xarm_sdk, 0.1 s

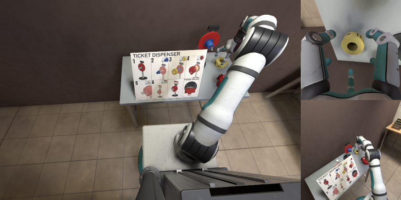R 650 -413 99, 16 -15 -98, 83 56 5, 123, tips 0 -70 147, 66 -21 147, 41 56 147, -41 57 147, -66 -21 147. Base. Camera 7 181 693, 47 -3 -88, -6 -100 0
arm.set_servo_cartesian([650.3, -412.9, 98.9, 177.1, 12.4, 123.2])
arm.set_gripper_position(663)
arm.move_thumb(0.0, -69.6, 146.5)
arm.move_index(66.2, -21.5, 146.8)
arm.move_middle(40.6, 55.9, 147.0)
arm.move_ring(-41.3, 56.8, 147.0)
arm.move_little(-66.0, -21.4, 146.9)
base.move(0.0, 0.0, 0.0)

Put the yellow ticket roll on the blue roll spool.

arm.set_servo_cartesian([659.5, -416.0, 92.3, 176.8, 5.8, 121.1])
arm.set_gripper_position(667)
arm.move_thumb(0.0, -69.2, 146.5)
arm.move_index(66.2, -20.9, 146.8)
arm.move_middle(40.8, 56.2, 147.0)
arm.move_ring(-41.8, 57.7, 146.9)
arm.move_little(-65.7, -21.6, 146.8)
